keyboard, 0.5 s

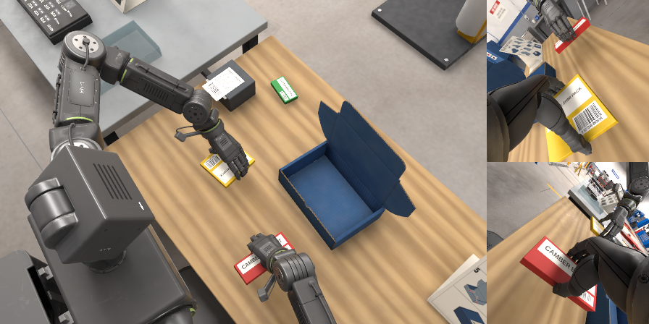R 0 1109 271, 0 100 0, -58 0 81, 51, tips 12 8 104, 18 71 105, 3 71 105, -10 71 102, -23 74 92. L -94 1110 536, 0 100 0, -71 0 71, 81, tips 13 19 99, 18 -93 102, 4 -93 103, -10 -92 101, -23 -87 86. Base. Camera 2034, -4 90 44, 100 4 0

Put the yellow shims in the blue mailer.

R> d31 r16 s10 e2 x15 thumb 1 0 0 L> d17 r9 s4 e8
